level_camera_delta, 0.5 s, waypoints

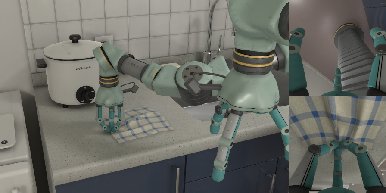R -110 532 937, 0 100 0, 1 0 -100, 3, tips 0 -8 147, 8 6 147, -9 5 147. L 165 323 487, 0 100 0, -37 0 93, 142, tips 0 82 147, 71 -41 147, -71 -41 147. Camera 1398, 0 41 91, 100 0 0

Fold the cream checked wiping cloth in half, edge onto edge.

R521470513493500511497t500507496i490493495m512493494 L499500500500500500500
